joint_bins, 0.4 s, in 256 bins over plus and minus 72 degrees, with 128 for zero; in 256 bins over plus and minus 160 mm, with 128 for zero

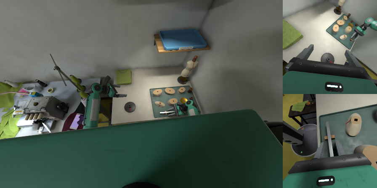R joints -5 14 13 72 59 -86 65, 387 -319 22, 3 71 -70, 100 -3 1, 38. L joints 6 6 -5 101 52 -82 130, 543 88 255, 25 -72 -64, -88 -44 16, 110. Torso joints 900. Base. Camera 120 -25 915, 49 -5 -87, -12 -99 -1

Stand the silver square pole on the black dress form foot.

128 128 128 128 128 128 128 1 128 128 128 128 128 128 128 255 128 128 128 128
